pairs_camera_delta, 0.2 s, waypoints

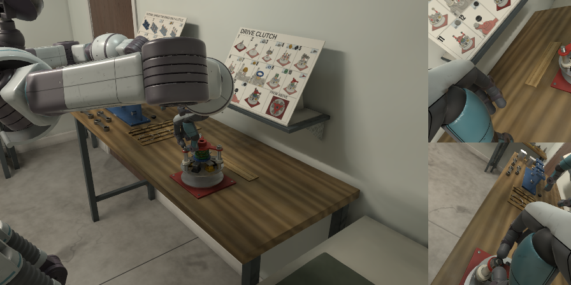R -96 19 1264, 0 91 42, -58 -34 74, 8, tips 24 33 133, 28 68 136, 9 54 93. L -173 -150 1489, 0 90 43, -100 3 -8, 44, tips 22 -26 153, 33 -90 155, 9 -90 155. Base. Camera 702, 0 -91 -42

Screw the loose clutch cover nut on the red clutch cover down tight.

R: position x=+1 y=+0 z=-1 rotation rx=+0.4 ry=+8.1 rz=+3.2 grip=-6 thumb thumb_x=+0 thumb_y=+8 thumb_z=-2 index index_x=+1 index_y=-5 index_z=-4 middle middle_x=+0 middle_y=+0 middle_z=-1 | L: position x=+0 y=+0 z=-1 grip=+1 thumb thumb_x=+0 thumb_y=+0 thumb_z=+0 index index_x=+0 index_y=+1 index_z=+0 middle middle_x=+0 middle_y=+0 middle_z=+0 | base forward=+0 left=+0 turn_left=+0.0
